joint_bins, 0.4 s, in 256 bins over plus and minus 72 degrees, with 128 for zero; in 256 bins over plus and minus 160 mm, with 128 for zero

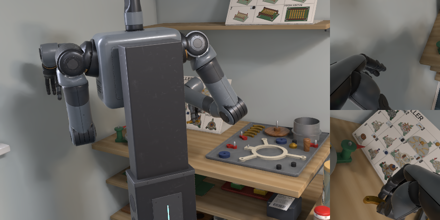R joints -17 27 -6 117 0 -67 44, 454 -381 917, 0 0 -100, 88 -47 0, 7, tips 16 33 124, 24 56 125, 6 56 124, -14 43 56. L joints 8 -2 1 144 -3 -114 -1, 434 259 1146, 0 0 -100, -100 0 0, 96, tips 17 13 122, 29 -106 123, 6 -107 125, -18 -107 121. Torso joints 795. Base. Camera -1263 365 1530, 91 -31 -29, -35 -94 -7

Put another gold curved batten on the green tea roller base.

146 130 113 117 136 133 115 0 128 128 128 128 128 128 128 128 128 128 128 128 128 128 128 128 128 128 128 255 128 128 128 128 128 128 128 128 128 128 128 128 128 128 128 128
